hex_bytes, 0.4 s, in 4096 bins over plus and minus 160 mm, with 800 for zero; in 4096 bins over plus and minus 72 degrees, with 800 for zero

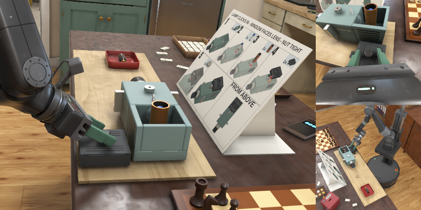R -67 380 656, 70 59 40, 50 0 -87, 50. Base. Camera 443, 5 42 91, 99 -12 0

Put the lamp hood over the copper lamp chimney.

800800800800800800E39800800800
